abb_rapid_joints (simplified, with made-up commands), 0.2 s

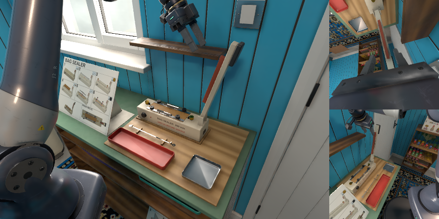R joints 32 40 51 -35 89 -89, 454 -403 405, -31 -49 -82, 84 -54 1, 54. Torso joints 584. Base. Camera -168 -311 600, 81 4 -59, 1 -100 -6
MoveAbsJ [32.4,40.1,50.7,-35.3,89.3,-89.0], v10, fine, tool0;
g_MoveTo 53.7;
Set_torso [584.3];
Set_base [0.0,0.0,0.0];

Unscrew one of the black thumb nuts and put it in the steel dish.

MoveAbsJ [31.0,40.5,55.5,-34.6,86.3,-81.5], v200, fine, tool0;
